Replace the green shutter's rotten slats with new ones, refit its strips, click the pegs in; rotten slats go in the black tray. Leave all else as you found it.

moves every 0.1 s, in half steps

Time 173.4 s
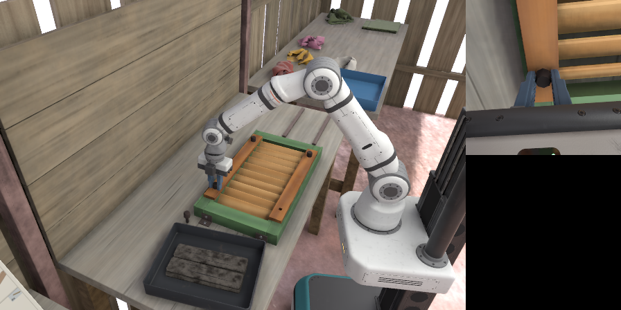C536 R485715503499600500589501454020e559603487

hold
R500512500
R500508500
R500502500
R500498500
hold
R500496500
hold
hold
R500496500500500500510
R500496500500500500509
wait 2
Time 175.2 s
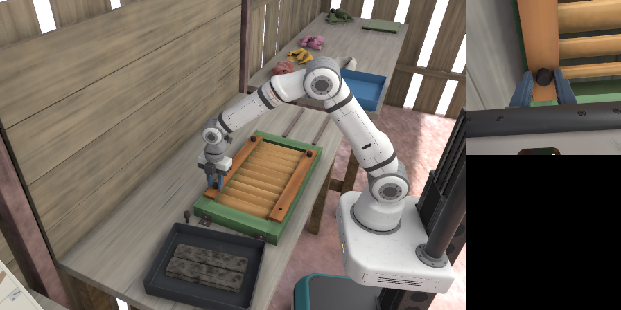C536 R485714503500600500589500455029e559603487

R502482499
R495464494
R483450480
R466458459
R450484438
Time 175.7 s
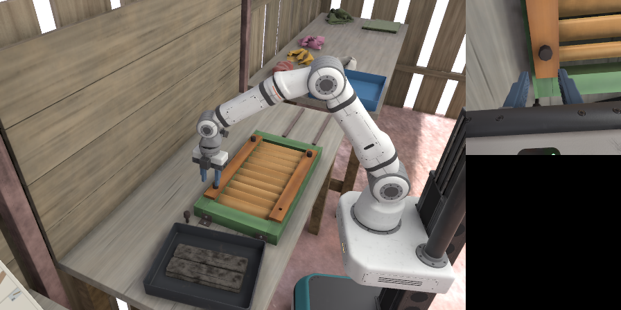C536 R479704497499600500589501455040e561601484

R440502427
R436506423
R440512427
R446522434
R457528448
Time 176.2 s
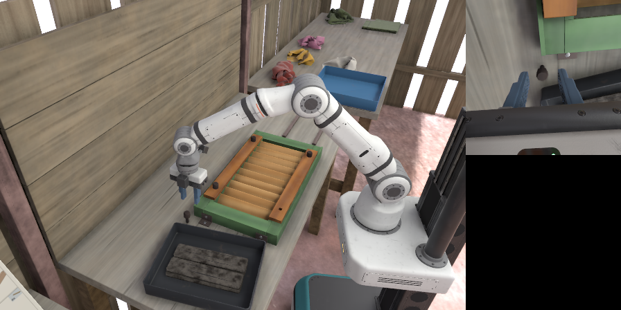C536 R463708478500600500589500455040e549611476

R475528468
R489520488
R498508496
hold
hold
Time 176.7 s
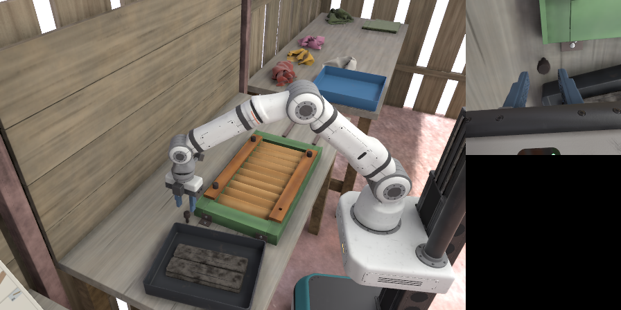C536 R461712475500600500589500455040e546614474

R500500500
R500504500500500500490
R500512500
R500524500
R500534500
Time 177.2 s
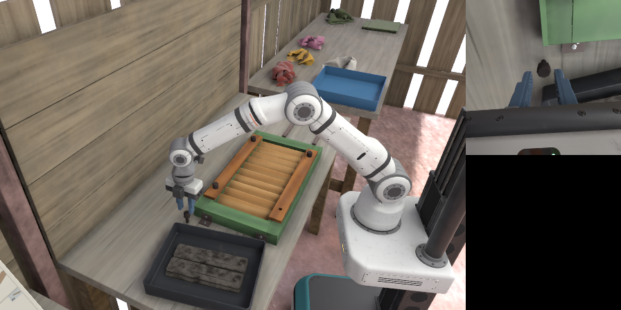C536 R461716475500600500589500455030e545615474

R500534500
R502528499
R500518500
hold
hold
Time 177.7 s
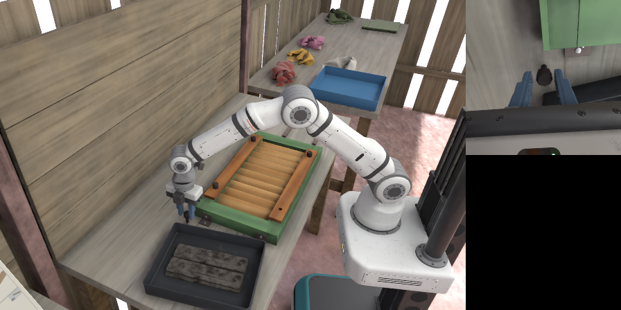C536 R461721475500600500589500455030e542618474

R502498499500500500469
hold
R500500500
hold
hold
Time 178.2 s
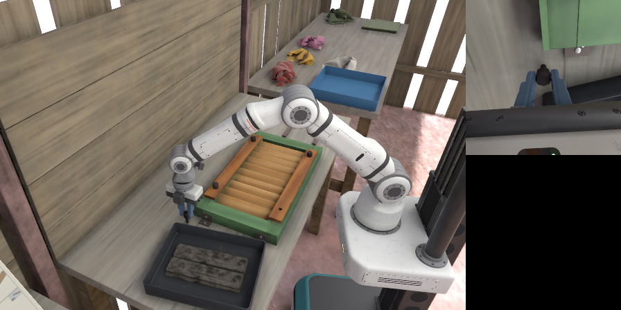C536 R461721475500600500589500455020e543618474

hold
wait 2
R500486500
R500466500
R503438501
R507418501
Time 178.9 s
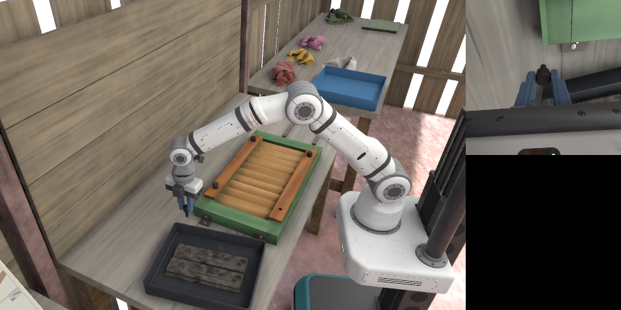C536 R461711475500600500589500455020e545615474

R532420501
R561436500
R584462502
R598486501
R602498501
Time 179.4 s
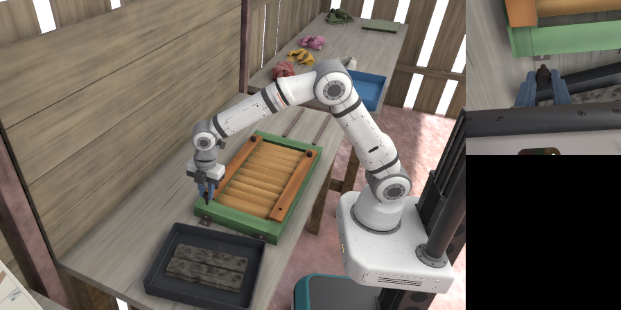C536 R481700475499600500589501455020e561600474

R604500501
R605500502
R603498503
R602498501
R602498501
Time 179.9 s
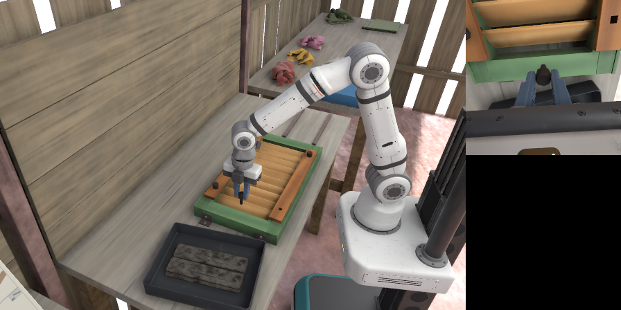C536 R509700475499600500589501455020e582588474

R602500501
R602500501
R600498502
R591498502
R568498501
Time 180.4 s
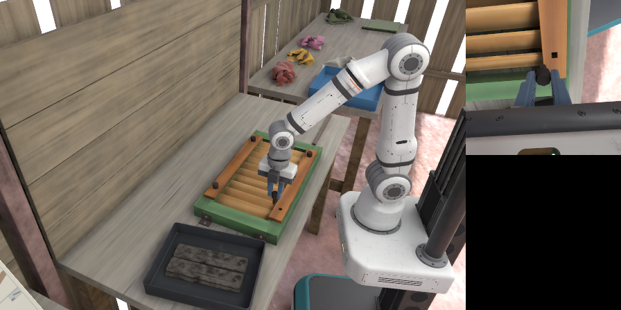C536 R535700476499600500589501455020e605582474

R543500500
R519500502
R505500502
R500500500
hold
R499502498
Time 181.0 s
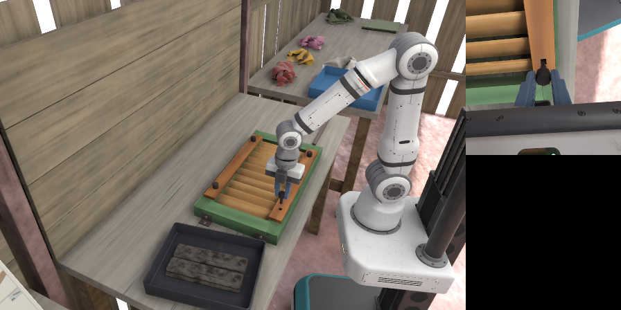C536 R539700476500600500589500455020e610581474

R499516498
R499530498
R499534498
R499530498
R500528500
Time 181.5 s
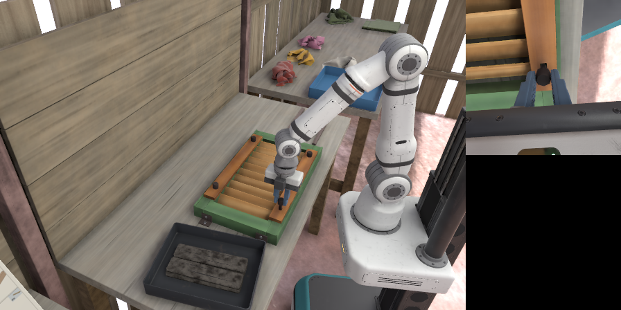C536 R539708475500600500589500454020e604582474

R500528500
R500530500
R500532500
R500534500
R500538500
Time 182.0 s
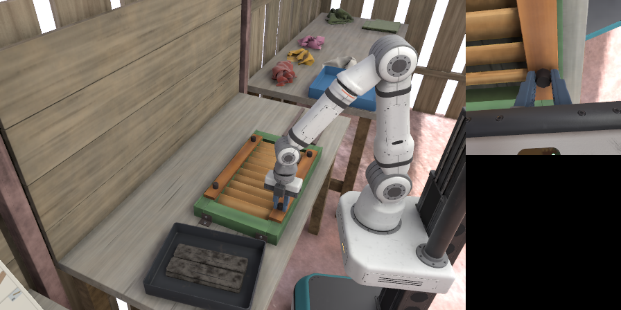C536 R539715475500600500589500454020e598583474

R500526500
R500518500
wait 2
R500512500
R500508500
R500502500
